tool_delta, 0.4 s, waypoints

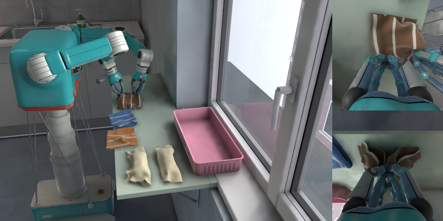R -258 700 1542, 29 95 4, 54 -20 82, 1, tips 0 -9 125, 9 0 125, 0 5 124, -6 0 123. L -176 700 1556, -28 96 -4, -55 -20 -81, 3, tips 0 7 124, 8 0 123, 0 -9 123, -9 0 124. Base. Camera 768, 0 47 88, 100 1 0

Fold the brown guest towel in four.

R497502487499500500499t500532476i461500463m500464465r537500465 L497503486499500500497t500470476i463500466m500537467r538500464 B500500500
